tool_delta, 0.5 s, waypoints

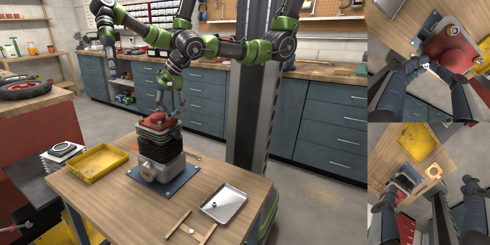R -282 164 833, 0 100 0, -28 0 96, 126, tips 0 -75 146, 12 74 147, -12 74 147. L -54 294 687, -1 100 -3, -100 0 3, 1, tips 0 9 145, 12 -7 146, -12 -11 146. Base. Camera 549, -2 44 90, 100 4 0

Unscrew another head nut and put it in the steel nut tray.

R500500500500500500500i500500500m500500500 L497499500498506553515t500509500i500491500m500491500 B500500500
